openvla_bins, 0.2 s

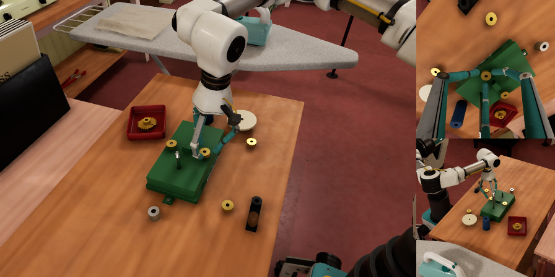R -6 26 722, -10 68 73, -100 -7 -7, 34, tips 0 -23 199, 20 11 199, -21 12 199. Camera 598, -1 -71 -70

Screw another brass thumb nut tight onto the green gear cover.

127 130 131 130 112 112 50 128 128 128 128 128 128 128 128 128
